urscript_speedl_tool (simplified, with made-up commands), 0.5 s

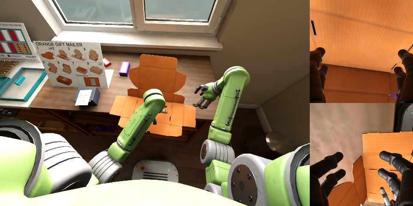R 251 588 373, -25 94 21, -24 15 -96, 64, tips 18 -40 147, 18 40 146, -18 40 146, -18 -39 147. L -9 635 329, -2 94 33, -100 -1 -3, 126, tips 19 73 146, 18 -73 147, -18 -74 147, -18 74 147. Base. Head 4 59. Camera 701, 0 86 51, 100 0 0

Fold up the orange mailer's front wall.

right: speedl(in_tool([-0.007, 0.011, -0.007, 0.01, 0.00, 0.00]), a=5)
right: rq_move(126)
right: set_thumb([0.000, 0.000, 0.000])
right: set_index([0.000, 0.000, 0.000])
right: set_middle([0.000, 0.000, 0.000])
right: set_ring([0.000, 0.000, 0.000])
left: speedl(in_tool([0.008, 0.007, -0.008, 0.00, 0.00, 0.00]), a=5)
left: rq_move(0)
left: set_thumb([0.000, 0.000, 0.000])
left: set_index([0.000, 0.000, 0.000])
left: set_middle([0.000, 0.000, 0.000])
left: set_ring([0.000, 0.000, 0.000])
set_base([-0.204, 0.081, -0.015])
set_head([0.00, 0.00])
